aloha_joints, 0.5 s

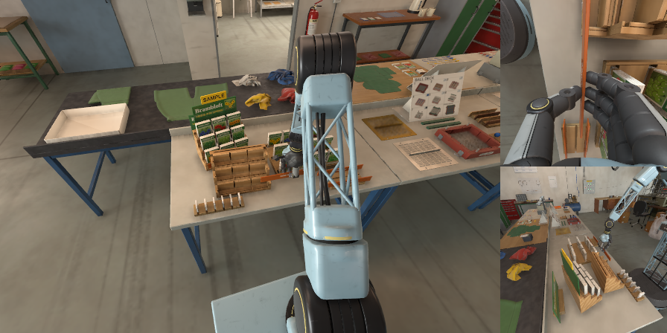R joints 14 47 -8 105 15 24 -28, 696 -234 120, 9 -3 -100, 99 -8 9, 0, tips 0 -14 175, 30 10 178, 0 10 178, -30 10 178. Torso joints 630. Base. Camera 17 181 981, 66 -19 -73, -28 -96 0
[0.249, 0.824, -0.137, 1.824, 0.256, 0.419, -0.482, 0.00, 0.000, -0.014, 0.175, 0.030, 0.010, 0.178, 0.000, 0.010, 0.178, -0.030, 0.010, 0.178, 0.630, 0.000, 0.000, 0.000]

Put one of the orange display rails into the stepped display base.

[-0.003, 0.797, -0.198, 1.875, 0.299, 0.406, -0.314, 0.00, 0.000, -0.002, 0.170, 0.030, 0.003, 0.176, 0.000, 0.004, 0.176, -0.030, 0.004, 0.176, 0.630, 0.000, 0.000, 0.000]
